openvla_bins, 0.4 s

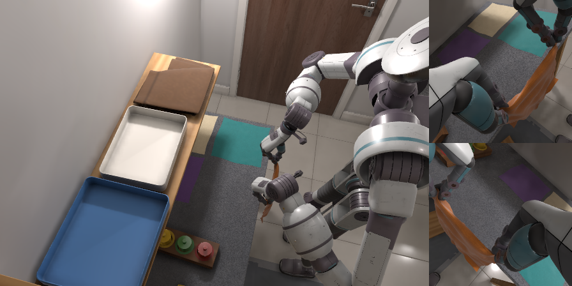R 263 70 1625, 23 62 76, -97 19 14, 0, tips 19 50 153, 30 61 154, 6 60 154. L 215 228 1531, 22 61 76, 73 41 -54, 0, tips 21 -43 153, 30 -62 155, 6 -58 153. Base. Camera 1522, 4 -58 -82

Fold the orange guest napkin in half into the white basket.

128 151 160 134 116 144 0 128 128 128 128 128 128 128 128 128 128 149 155 127 98 122 0 128 128 128 128 128 128 128 128 128 128 128 128
